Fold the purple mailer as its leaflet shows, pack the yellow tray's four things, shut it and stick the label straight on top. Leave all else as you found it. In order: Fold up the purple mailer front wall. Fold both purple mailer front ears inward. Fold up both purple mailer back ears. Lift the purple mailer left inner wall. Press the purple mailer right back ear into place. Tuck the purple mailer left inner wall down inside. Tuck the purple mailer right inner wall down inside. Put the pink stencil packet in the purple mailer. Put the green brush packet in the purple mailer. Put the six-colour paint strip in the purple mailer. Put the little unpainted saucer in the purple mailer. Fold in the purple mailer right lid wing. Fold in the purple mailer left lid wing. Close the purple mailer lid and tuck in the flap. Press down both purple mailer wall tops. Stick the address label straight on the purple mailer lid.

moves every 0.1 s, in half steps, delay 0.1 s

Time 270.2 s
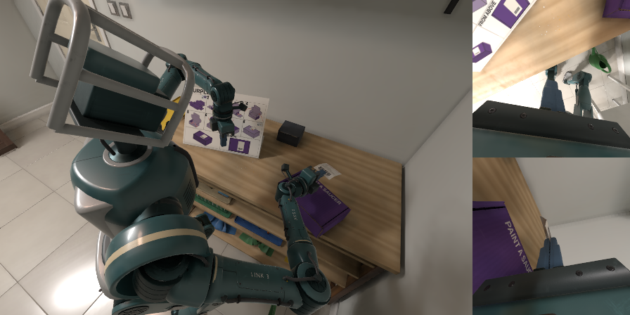C545 R587655383581514557512401508000e538632279 L489637402500600500535500406000e444587461

hold
hold
hold
hold
R479494466498502500500
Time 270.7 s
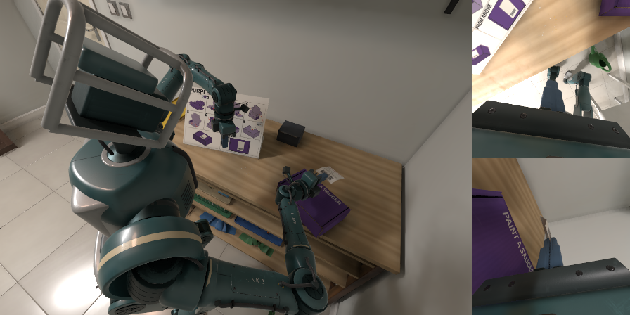C545 R587655381582514555512401507000e536632277 L490637402500600500534500406000e445587461

R458494432
R448506419498504502500
R449522429500504500500
R457532442e482514450
R465534454502502498500e484514463
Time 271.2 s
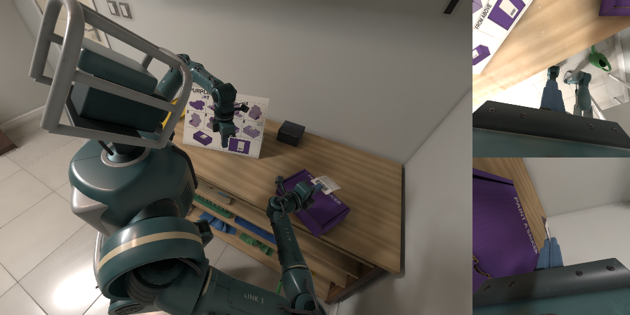C545 R578656366584515553513401508000e534634263 L490637401500600500534500406000e445587461

R482520475
R493508493
hold
R500502500
L508500499500502498500
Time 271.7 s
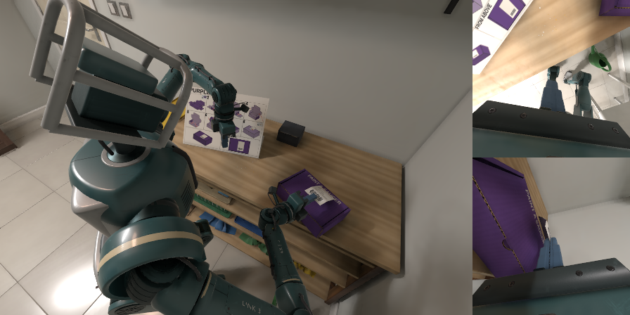C545 R573661360584514552512401507000e532635258 L490637401500600500534500406000e445587461

R503506505 L549506496497510493500
R507510509498502500500 L593512489496520487500
R508514511 L618518485495524483500
R509514509 L620520483495526479500e558512479
R505512507 L619524481495526479500e556512477
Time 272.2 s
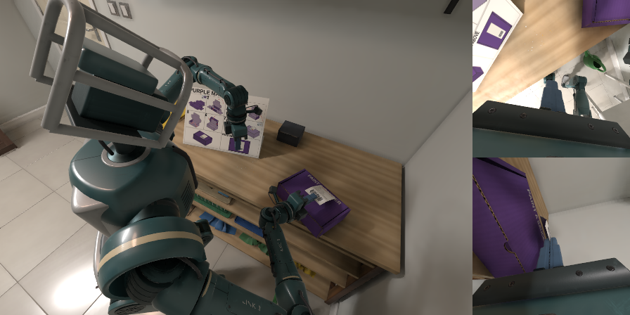C545 R574663362585514551512401508000e532636261 L505639400507600497522496403000e454589459

R500510502 L619526479496528477500e555514474
R498510500 L619526477494528477500e553522474
R498510498 L619524479494530477500e551524472
R498510498 L621526479494532475500
R498510498 L621528479496534473500
